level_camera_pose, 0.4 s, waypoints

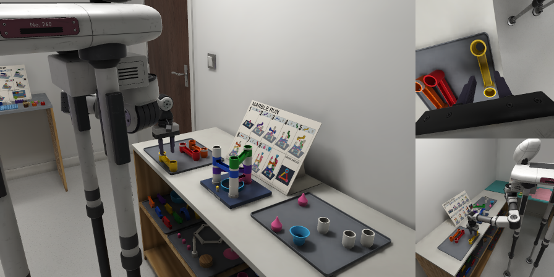R -191 584 1395, 0 100 0, -86 0 -50, 40. Base. Camera 662, -1 35 94, 100 2 0
R452646599500600500414500450040 B500500500

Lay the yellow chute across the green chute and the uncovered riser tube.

R452659599500600500414500450040
